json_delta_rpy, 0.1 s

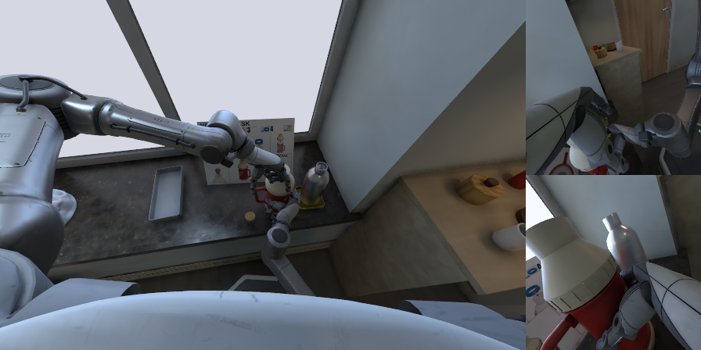R 516 -44 99, 81 39 -44, 43 -90 -1, 94, tips 9 -7 134, 25 104 137, 7 103 136, -11 101 131. L 425 -6 278, -31 -10 -95, -17 98 -5, 59, tips 10 1 134, 16 -102 136, 7 -47 80, -11 -43 71. Base. Head 3 54. Camera 127 5 770, 58 3 -81, 5 -100 0

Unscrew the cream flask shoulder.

{"right": {"grip": 0.77, "ring": {"ring_x": -0.7, "ring_y": 1.0, "ring_z": -0.7}}, "left": {"position": {"x": 2.8, "y": -4.5, "z": 4.0}, "rotation": {"roll": 0.1, "pitch": -1.1, "yaw": -8.2}}}
